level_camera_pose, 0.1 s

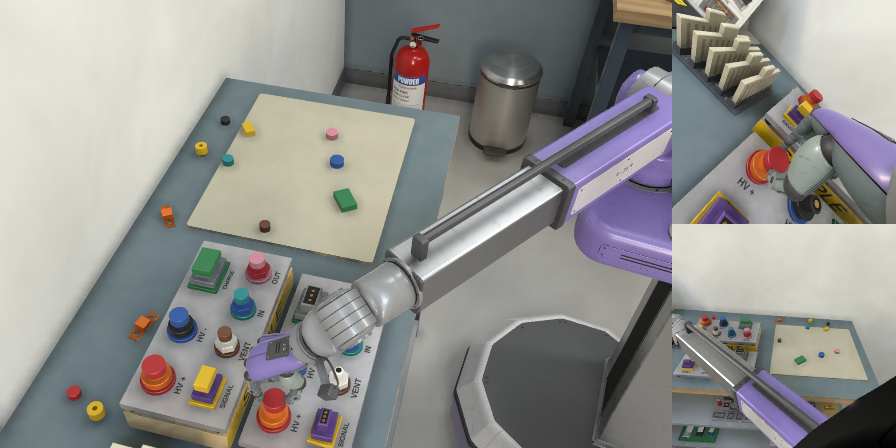R -91 992 574, 0 100 0, -100 0 9, 14, tips 15 21 122, 16 67 123, 7 32 71, -8 28 65, -17 31 57. Base. Camera 1086, 1 72 69, 100 -1 0
R477748394500600500400500509014t500500500i500500500m500500500r500500500l500500500 B500500500

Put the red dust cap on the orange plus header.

R476749394500600500400500509001t501514496i502487497r500500499l500500501
